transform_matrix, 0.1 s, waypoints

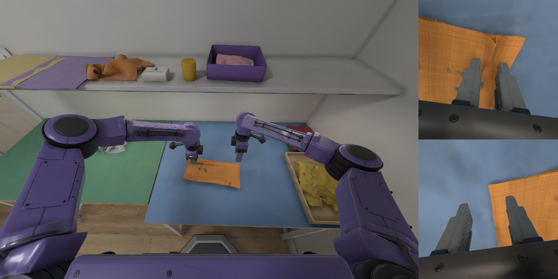R 521 -147 62, -14 2 -99, -98 9 15, 46. L 509 74 39, 1 -1 -100, 99 -12 1, 22. Base. Head 0 50. Camera 127 0 659, 64 0 -77, 0 -100 0
right matrix: -0.095 -0.985 -0.145 0.521 -0.996 0.093 0.017 -0.147 -0.003 0.146 -0.989 0.062; gripper: 0.046
left matrix: 0.118 0.993 0.012 0.509 0.993 -0.118 -0.008 0.074 -0.006 0.013 -1.000 0.039; gripper: 0.022
base: 0.000 0.000 0.000
head: 0.000 0.873

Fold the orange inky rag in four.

right matrix: -0.095 -0.985 -0.144 0.521 -0.995 0.093 0.016 -0.147 -0.002 0.145 -0.989 0.061
left matrix: 0.123 0.992 0.012 0.505 0.992 -0.122 -0.008 0.076 -0.006 0.013 -1.000 0.025
base: 0.001 0.000 0.000
head: 0.002 0.864
